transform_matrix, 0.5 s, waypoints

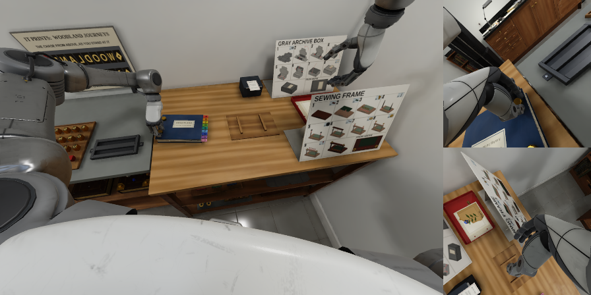R 666 -274 1236, 54 36 -76, -53 -55 -64, 60, tips 12 13 134, 25 88 135, 7 89 136, -11 89 131. L 537 395 931, 1 0 -100, 98 20 1, 14, tips 16 -37 133, 25 -64 134, 6 -69 135, -11 -46 60. Base. Head 9 57. Camera 126 12 1508, 53 9 -84, 16 -99 0
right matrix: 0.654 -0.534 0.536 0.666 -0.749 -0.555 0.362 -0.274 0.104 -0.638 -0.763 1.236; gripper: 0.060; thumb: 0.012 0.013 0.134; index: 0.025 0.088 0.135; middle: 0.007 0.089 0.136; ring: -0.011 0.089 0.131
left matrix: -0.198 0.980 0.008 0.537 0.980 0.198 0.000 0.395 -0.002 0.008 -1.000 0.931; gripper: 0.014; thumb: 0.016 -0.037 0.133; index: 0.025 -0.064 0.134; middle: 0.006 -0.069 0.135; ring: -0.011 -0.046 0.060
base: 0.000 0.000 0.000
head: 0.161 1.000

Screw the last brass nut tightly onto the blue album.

right gripper: 0.059; middle: 0.007 0.088 0.136; ring: -0.011 0.088 0.131
left matrix: 0.252 0.968 0.001 0.536 0.968 -0.252 0.003 0.392 0.003 0.000 -1.000 0.931; gripper: 0.000; thumb: 0.013 -0.051 0.128; index: 0.025 -0.059 0.132; middle: 0.006 -0.060 0.131
